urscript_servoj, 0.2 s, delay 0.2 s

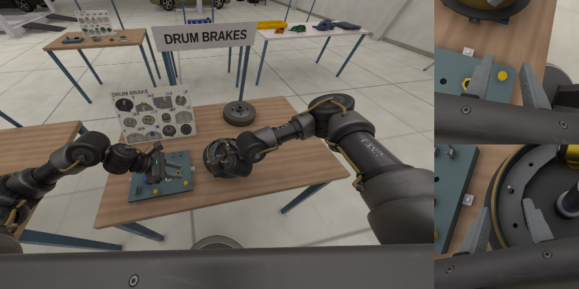R joints 82 14 -115 116 -39 -55 -44, 493 6 73, 57 40 -72, 57 -82 0, 42. L joints 43 51 -50 130 -64 -13 -107, 412 149 122, 17 -67 -72, -97 -25 0, 35. Torso joints 822. Base. Head -1 51. Camera 127 -2 644, 63 -1 -78, -2 -100 0
servoj([1.4349, 0.2460, -1.9997, 2.0301, -0.6747, -0.9681, -0.7649]) # right
rq_move(158) # right
servoj([0.7482, 0.8895, -0.8695, 2.2749, -1.1139, -0.2184, -1.8617]) # left
rq_move(173) # left
set_torso([0.822])
set_base([0.000, 0.000, 0.0000])
set_head([-0.0198, 0.8915])

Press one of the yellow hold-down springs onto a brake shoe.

servoj([1.5665, 0.3952, -1.9274, 2.2097, -0.7604, -0.8459, -0.7700]) # right
rq_move(197) # right
servoj([0.5587, 0.8591, -0.8841, 2.2955, -0.9700, -0.5186, -1.8489]) # left
set_base([0.000, 0.000, 0.0005])
